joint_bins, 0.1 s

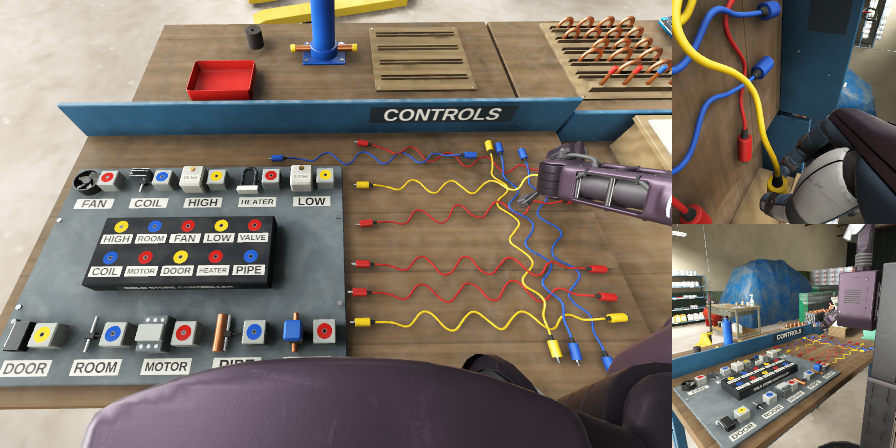R joints 76 60 -120 78 9 -54 58, 526 -518 65, 0 -80 -61, 100 -1 1, 4, tips 12 27 104, 13 52 105, 5 37 56, -8 35 50, -18 34 45. Torso joints 725. Base. Head 0 62. Camera 115 -3 607, 47 0 -88, 0 -100 0

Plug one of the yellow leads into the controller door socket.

130 129 128 133 129 125 126 2 128 128 128 128 128 128 128 128 128 128 128 128 128 128 128 128 128 128 128 128 128
